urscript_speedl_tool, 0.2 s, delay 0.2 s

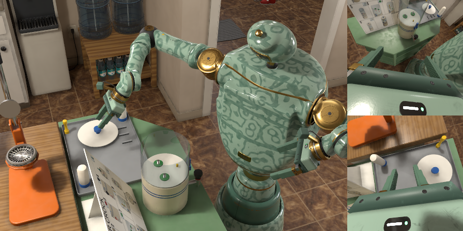R -267 1083 1242, -59 78 -20, -32 0 95, 42. L 332 928 886, -71 66 25, 33 0 94, 110. Base. Camera 1266, 1 65 76, 100 -2 0

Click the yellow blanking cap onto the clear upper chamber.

speedl(in_tool([0.081, 0.170, 0.137, -0.18, -0.46, 0.42]), a=5) # right
rq_move(164) # right
speedl(in_tool([0.000, 0.000, 0.000, 0.00, 0.00, 0.00]), a=5) # left
rq_move(0) # left
set_base([0.000, 0.000, 0.00])
